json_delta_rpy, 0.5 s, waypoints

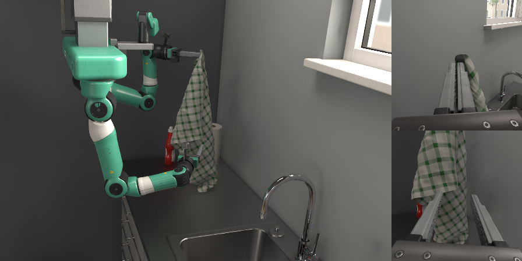R 410 -74 298, 54 83 14, 84 -55 0, 50. L 480 112 659, 77 -63 3, -63 -77 0, 2. Base. Camera -193 -1564 927, 35 88 -33, 93 -36 6

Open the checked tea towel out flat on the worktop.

{"right": {"position": {"x": 0.1, "y": 0.0, "z": 0.1}}, "left": {"position": {"x": 0.1, "y": 0.0, "z": 0.1}, "rotation": {"roll": 0.0, "pitch": 0.0, "yaw": 0.1}, "grip": 0.00}}
